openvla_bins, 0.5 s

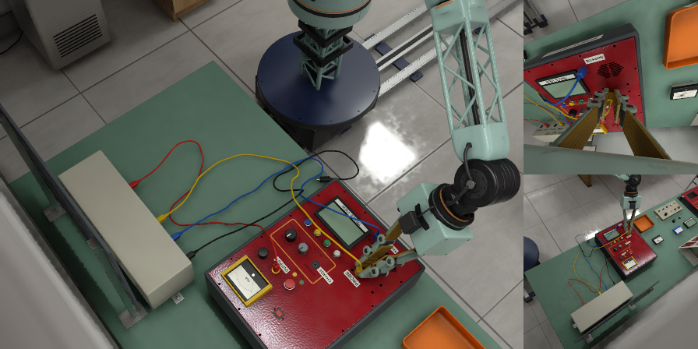R 229 195 1302, -49 54 68, 25 84 -48, 12. Base. Camera 1356, 1 -50 -87

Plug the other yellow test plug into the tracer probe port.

128 128 128 128 128 128 39 128 128 128
